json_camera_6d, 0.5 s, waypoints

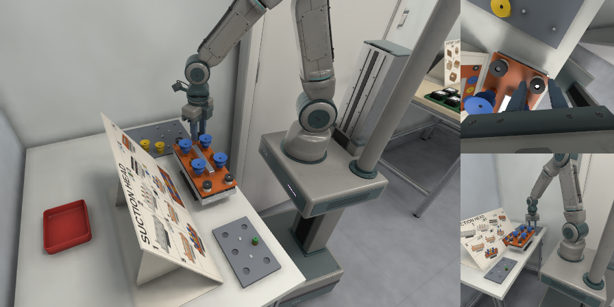R -107 -66 882, -7 77 63, 49 -53 69, 36. Base. Camera 621, 7 -77 -63
{"arm": {"position": [-0.107, -0.066, 0.882], "rotation": [-0.867, -0.358, 0.346, 0.493, -0.526, 0.693], "gripper": 0.036}, "base": [0.000, 0.000, 0.000]}

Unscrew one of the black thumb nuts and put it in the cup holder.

{"arm": {"position": [-0.108, -0.066, 0.882], "rotation": [0.120, -0.621, 0.774, 0.991, 0.124, -0.054], "gripper": 0.036}, "base": [0.000, 0.000, 0.000]}
